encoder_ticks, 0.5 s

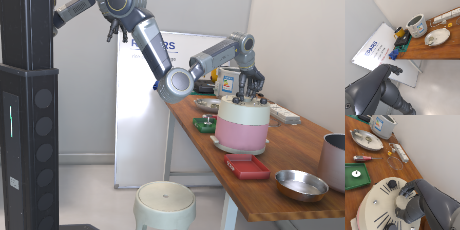R joints 77 42 -49 88 40 -78 -10, 476 -492 206, 0 0 -100, 98 -18 0, 32, tips 15 24 124, 24 70 125, 6 71 125, -10 40 63, -21 39 57. L joints 48 66 -58 108 47 -97 37, 513 217 348, 0 0 -100, -100 0 0, 96, tips 15 12 123, 23 -106 124, 6 -106 125, -10 -40 66, -21 -39 60. Torso joints 638. Base. Camera -701 -907 460, 81 51 -28, 55 -83 9
2925,2523,1493,3049,2506,1160,1931,32,15,24,124,24,70,125,6,71,125,-10,40,63,-21,39,57,2596,2803,1383,3273,2579,939,2471,96,15,12,123,23,-106,124,6,-106,125,-10,-40,66,-21,-39,60,638,0,0,2048

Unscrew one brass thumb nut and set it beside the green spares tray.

2921,2535,1500,3054,2512,1146,1939,17,16,42,120,23,60,123,6,61,122,-10,40,58,-21,40,53,2596,2803,1383,3273,2579,939,2471,96,15,12,123,23,-106,124,6,-106,125,-10,-41,66,-21,-39,60,638,0,0,2048
